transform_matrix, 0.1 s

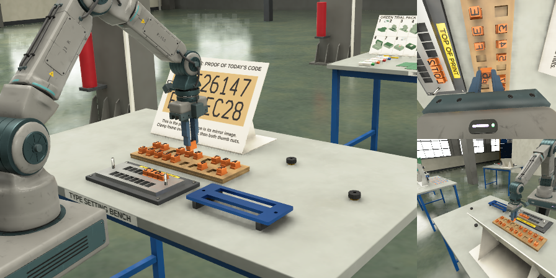R 608 -70 87, 1 -1 -100, 98 -20 1, 21. Base. Camera -609 -857 535, 82 49 -29, 50 -86 -5
matrix: 0.202 0.979 0.010 0.608 0.979 -0.202 -0.008 -0.070 -0.006 0.011 -1.000 0.087; gripper: 0.021
base: 0.000 0.000 0.000

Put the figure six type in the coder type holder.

matrix: 0.201 0.980 0.004 0.563 0.980 -0.201 -0.008 -0.044 -0.007 0.005 -1.000 0.088; gripper: 0.000
